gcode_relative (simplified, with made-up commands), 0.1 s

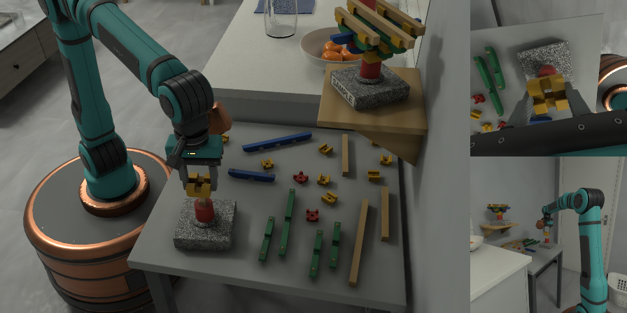R 542 -449 142, 0 0 -100, -100 -2 0, 51. Base. Camera 762 -1138 805, -15 76 -64, 99 14 -7

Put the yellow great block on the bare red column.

G91 G1 X0.3 Y-0.3 Z-0.3 A0.0 B0.0 C0.0 S41.4
